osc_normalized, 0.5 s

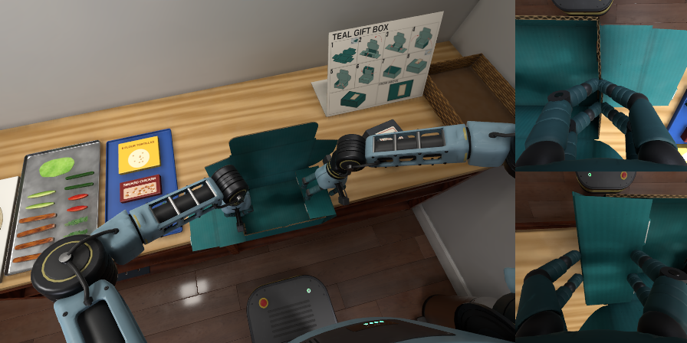R 438 -134 958, 1 12 -99, 1 99 12, 64, tips 19 -34 131, 19 46 131, -19 46 130, -19 -35 131. L 444 126 943, 4 0 -100, 1 100 0, 0, tips 18 1 130, 19 -8 132, -19 -4 130, -19 5 129. Base. Camera 215 104 1681, 41 -8 -91, -23 -97 -2

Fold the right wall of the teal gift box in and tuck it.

[-0.005, -0.116, 0.018, -0.026, 0.002, -0.001, 1.00, 0.000, 0.159, -0.044, 0.000, -0.260, -0.057, 0.000, -0.266, -0.057, 0.000, 0.230, -0.083, 0.000, 0.000, 0.000, 0.000, 0.000, 0.000, 1.00, 0.000, 0.000, 0.000, 0.000, 0.000, 0.000, 0.000, 0.000, 0.000, 0.000, 0.000, 0.000, 0.000, 0.000, 0.000]
